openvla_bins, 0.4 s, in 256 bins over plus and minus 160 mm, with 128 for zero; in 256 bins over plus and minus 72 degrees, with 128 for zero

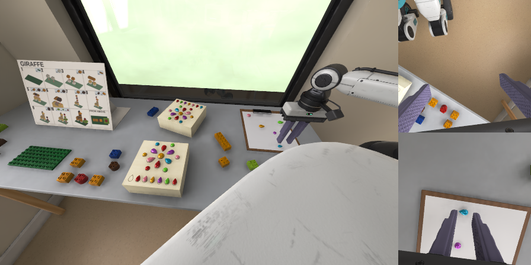R 354 30 549, -1 70 71, -100 -7 6, 28. L -397 144 95, 0 70 72, -80 44 -42, 128. Base. Head -37 46. Camera 467, 0 -70 -72

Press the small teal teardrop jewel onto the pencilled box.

131 129 130 129 129 129 56 128 128 128 128 128 128 255 128 128 128 128 128
